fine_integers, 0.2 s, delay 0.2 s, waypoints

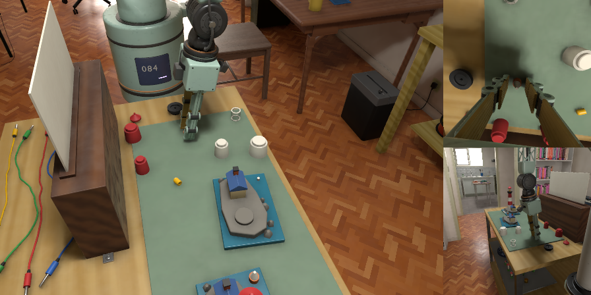R 512 52 37, 0 -21 -98, 100 0 0, 41. Camera 1282 -59 696, -69 20 -69, 27 96 0
51167,5197,3738,21129,21129,-2248,4067

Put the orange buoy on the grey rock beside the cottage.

51207,5258,3787,21177,21108,-2146,1662
